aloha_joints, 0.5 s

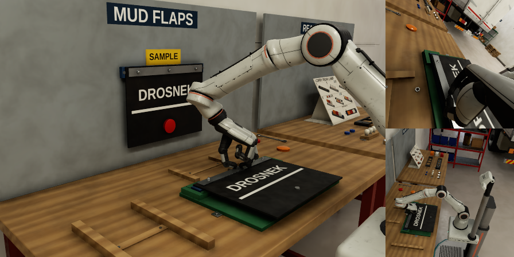R joints -6 40 79 -58 110 110, 620 -43 41, 2 0 -100, -70 -72 -1, 0, tips 22 52 155, 26 80 156, 9 64 89, -14 61 80, -31 59 73. Torso joints 508. Base. Camera -71 893 460, 68 -70 -23, -71 -70 1
[-0.105, 0.692, 1.375, -1.019, 1.924, 1.927, 0.00, 0.022, 0.052, 0.155, 0.026, 0.080, 0.156, 0.009, 0.064, 0.089, -0.014, 0.061, 0.080, -0.031, 0.059, 0.073, 0.508, 0.000, 0.000, 0.000]

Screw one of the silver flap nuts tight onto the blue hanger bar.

[-0.094, 0.723, 1.329, -1.008, 1.990, 1.965, 0.00, 0.031, 0.083, 0.135, 0.032, 0.054, 0.138, 0.009, 0.064, 0.089, -0.015, 0.062, 0.079, -0.030, 0.059, 0.073, 0.508, 0.000, 0.000, 0.000]
